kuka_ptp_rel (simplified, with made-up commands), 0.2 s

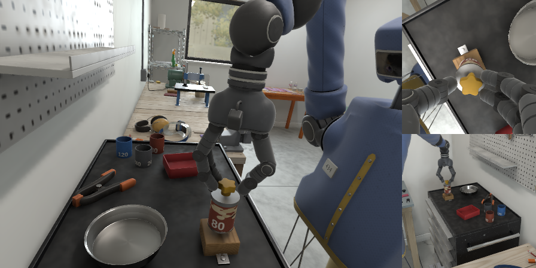R joints 161 -3 -130 109 -22 55 -122, 558 174 152, 0 1 -100, 88 -47 0, 34, tips 0 -29 177, 15 27 178, -15 28 178. Torso joints 496. Camera 685 535 385, -16 -92 -36, -99 13 10

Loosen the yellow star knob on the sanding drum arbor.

PTP_REL {A1 -2.57, A2 1.53, A3 3.24, A4 -0.66, A5 -6.30, A6 -0.18, A7 19.97}
GRIP(36.7)
